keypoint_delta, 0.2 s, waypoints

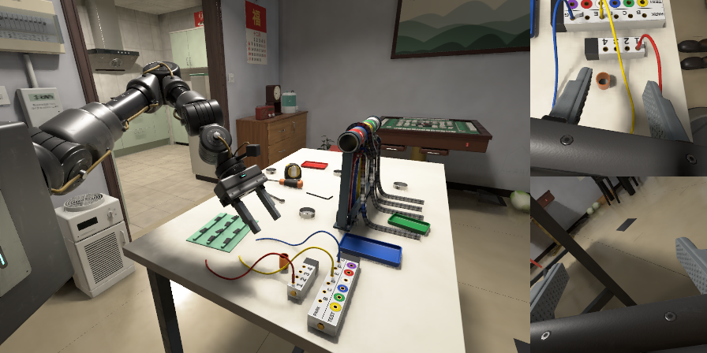R 24 703 -82, 87 7 49, 43 38 -82, 110. L -7 287 499, 55 72 -44, -70 10 -71, 53. Base. Camera 1166, -1 35 94, 100 2 0

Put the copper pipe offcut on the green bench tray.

R500500499501499500501499500 L507524496537485508507499532
